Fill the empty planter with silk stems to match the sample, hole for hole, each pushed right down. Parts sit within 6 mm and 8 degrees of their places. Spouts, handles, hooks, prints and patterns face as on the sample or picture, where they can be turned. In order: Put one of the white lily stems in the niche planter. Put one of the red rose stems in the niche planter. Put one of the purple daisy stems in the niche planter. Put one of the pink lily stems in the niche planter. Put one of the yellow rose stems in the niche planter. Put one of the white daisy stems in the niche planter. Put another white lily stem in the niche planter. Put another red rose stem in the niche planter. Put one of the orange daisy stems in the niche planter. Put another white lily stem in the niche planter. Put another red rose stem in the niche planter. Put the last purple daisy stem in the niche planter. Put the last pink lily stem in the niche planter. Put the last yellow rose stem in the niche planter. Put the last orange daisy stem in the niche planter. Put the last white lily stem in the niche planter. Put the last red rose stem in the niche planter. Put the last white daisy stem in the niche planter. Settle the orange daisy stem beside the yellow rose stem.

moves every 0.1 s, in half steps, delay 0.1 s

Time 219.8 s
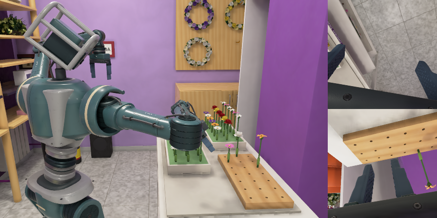C515 R552606483561579504493501600028e519559407 L415545572499600500416499554110e343509572

hold
hold
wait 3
R500502502
hold
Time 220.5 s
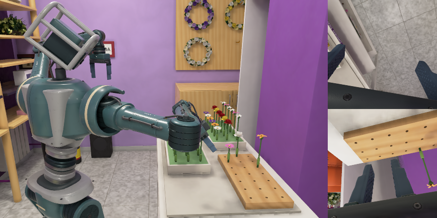C515 R553605483561579503494501600028e518559406 L415545572499600500416499554110e343509572

hold
hold
R492500509
R482500519
R466502536
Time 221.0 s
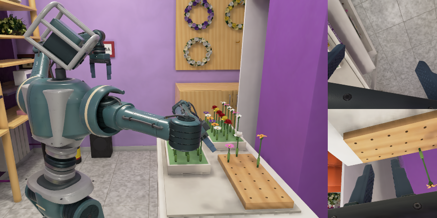C515 R553606484561579503494501600028e519559407 L415545572499600500416499554110e343509572

R453504554
R442504568
R434504575e543474604
R430504578e537468620
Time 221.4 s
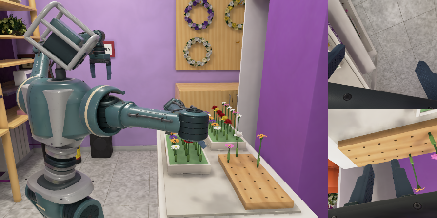C515 R543606495561579503494501600028e526556420 L415545572499600500416499554110e343509572

R430504578
R431508578
R431514578502500500500
R432522576
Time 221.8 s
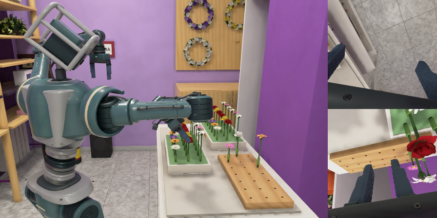C515 R527607512561579503494501600028e533551448 L415545572499600500416499554110e343509572

R432526574e485504619
R433530572e475506615
R437534571
R449538563
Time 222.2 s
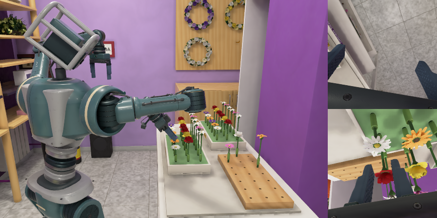C515 R512613529561579503494501600028e529552475 L415545572499600500416499554110e343508572

R463540554
R488544538
R512550523
R531554510e503516495
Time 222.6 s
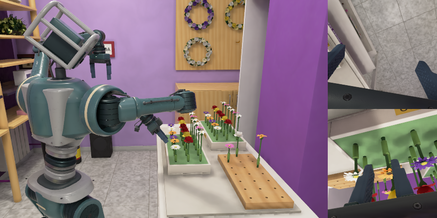C515 R504622541561579503494501600028e523558490 L415545572499600500416499554110e342508572

R540554504
R540548502
R535542501
R524532501
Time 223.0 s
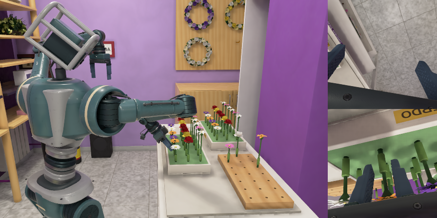C515 R512634542561579503494501600028e524562488 L415545572499600500416499554110e343509572

R514518501
R506506501
R502502500
hold
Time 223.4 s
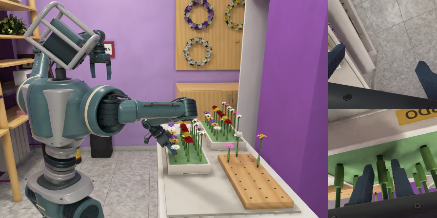C515 R516639542561579503494501600028e524564487 L415545572499600500416499554110e343509572

hold
R500500500500500500472
hold
hold
hold
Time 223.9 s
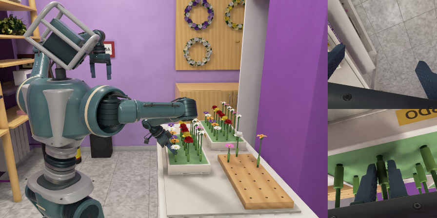C515 R516639542561579503494501600013e524564487 L415545572499600500416499554110e343509572

hold
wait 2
R498504500
R498510498
R498518498
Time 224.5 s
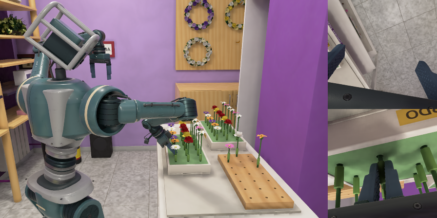C515 R516639542561579503494501600010e524564487 L415545572499600500416499554110e343509572

R498522498
R500518500
hold
hold
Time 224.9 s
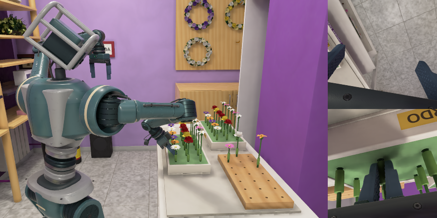C515 R516640542562578503494500600010e524566487 L415545572500600500416499554110e343509572

hold
R500508498500498502518
R500502498
R500498500
R498494500
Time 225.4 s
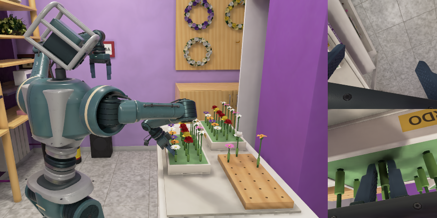C515 R516641542562579503493501600022e524566487 L415545572499600500416499554110e343509572

hold
R500496500
R494492501
R486482499e499486506
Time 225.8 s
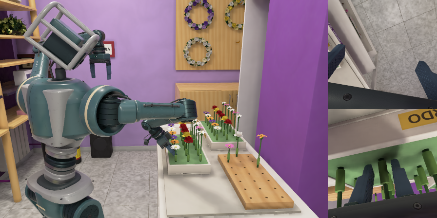C515 R515640542562579504493501600028e524565487 L415545572499600500416499554110e343509572

R474466499
R462452497
R456440493
R462434488
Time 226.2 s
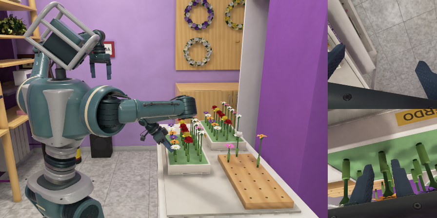C515 R510633542561579504493500600028e524562489 L415545572499600500416499554110e343509572

R482436476e508466489
R508444459e520464461
R538452442e530470431
R559458430e536474403
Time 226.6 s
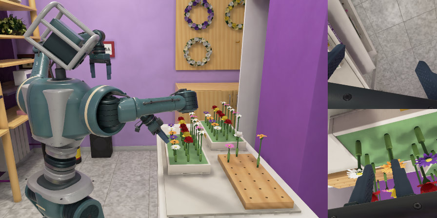C515 R506619536561579504493500600028e525555485 L415545572499600500416500554110e343509572

R568462424e530478390
R568466424e521484384
R568472424
R570478422
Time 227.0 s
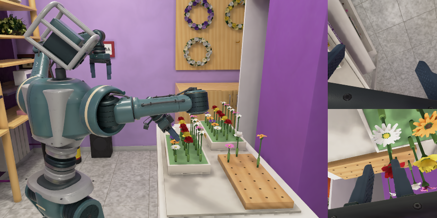C515 R520610520561579504493500600028e532550461 L415545572499600500416499554110e343509572

R573488419498502500500
R573494419
R576494417
R571494420500500500500
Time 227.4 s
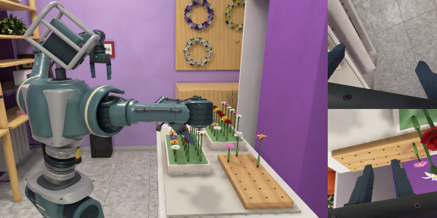C515 R536607502561579504494501600028e530553432 L415545572499600500416500554110e343509572

R563496427
R555496438
R540498455
R523500474
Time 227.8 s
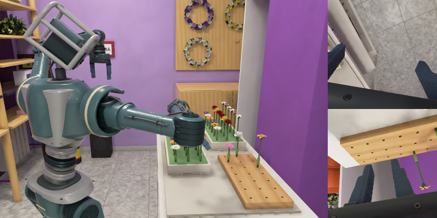C515 R550606486561579504493500600028e520558410 L415545572499600500416500554110e343509572

R511500488
hold
hold
hold
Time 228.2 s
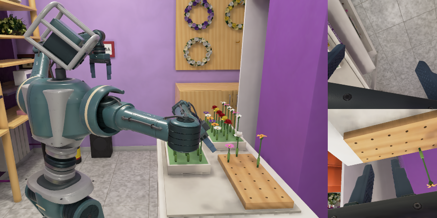C515 R553605483562579504493500600028e518559406 L415545572499600500416499554110e343509572

hold
hold
hold
hold
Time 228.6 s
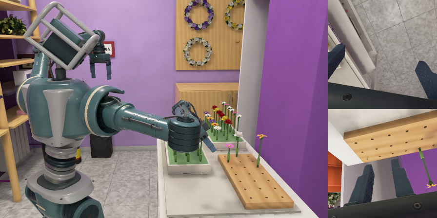C515 R553605483562579504493500600028e518559406 L415545572499600500416499554110e343509572

hold
hold
hold
hold
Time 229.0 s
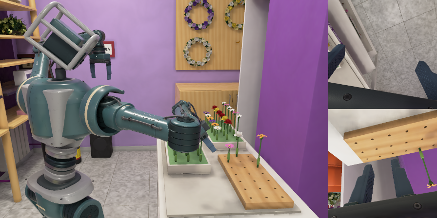C515 R553606483562579504493500600028e518559406 L415545572499600500416499554110e343509572

done
